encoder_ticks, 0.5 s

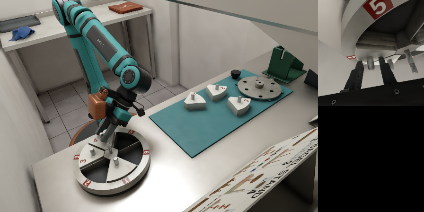R joints 2 -19 129 -48 78 106, 429 -171 66, -5 -72 -69, 100 -7 0, 34. Camera 982 -316 583, -64 46 -61, 63 77 -7
2065,1828,3513,1507,2939,3253,34

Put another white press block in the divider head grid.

2032,1809,3491,1511,2961,3215,34
